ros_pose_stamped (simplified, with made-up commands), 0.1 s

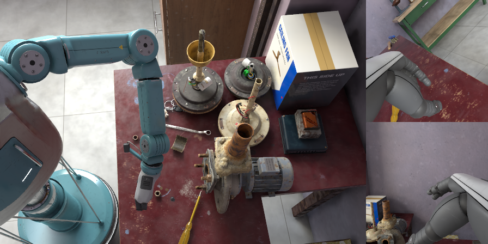R 425 -83 556, -12 79 -60, 81 43 40, 96, tips 15 -12 123, 21 106 124, 4 106 125. L 368 216 77, -2 -15 -99, -53 84 -12, 20, tips 15 -22 124, 16 -71 125, 6 -43 75. Camera 633 92 1256, -26 32 -91, 78 63 0
right_pose: {position: {x: 0.4247, y: -0.0833, z: 0.5558}, orientation: {x: -0.385, y: -0.807, z: -0.370, w: 0.253}}
right_gripper: {position: 0.0960}
right_thumb: {thumb_x: 0.0150, thumb_y: -0.0120, thumb_z: 0.1231}
right_index: {index_x: 0.0212, index_y: 0.1056, index_z: 0.1243}
right_middle: {middle_x: 0.0040, middle_y: 0.1063, middle_z: 0.1253}
left_pose: {position: {x: 0.3675, y: 0.2163, z: 0.0772}, orientation: {x: 0.272, y: -0.959, z: 0.069, w: 0.029}}
left_gripper: {position: 0.0202}
left_thumb: {thumb_x: 0.0149, thumb_y: -0.0221, thumb_z: 0.1243}
left_index: {index_x: 0.0156, index_y: -0.0714, index_z: 0.1252}
left_middle: {middle_x: 0.0058, middle_y: -0.0434, middle_z: 0.0746}

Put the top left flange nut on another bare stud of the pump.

right_pose: {position: {x: 0.4247, y: -0.0833, z: 0.5556}, orientation: {x: -0.385, y: -0.807, z: -0.370, w: 0.253}}
left_pose: {position: {x: 0.3745, y: 0.2442, z: 0.0711}, orientation: {x: 0.298, y: -0.954, z: 0.035, w: 0.015}}
left_gripper: {position: 0.0200}
left_thumb: {thumb_x: 0.0151, thumb_y: -0.0225, thumb_z: 0.1242}
left_index: {index_x: 0.0154, index_y: -0.0714, index_z: 0.1251}
left_middle: {middle_x: 0.0058, middle_y: -0.0434, middle_z: 0.0747}
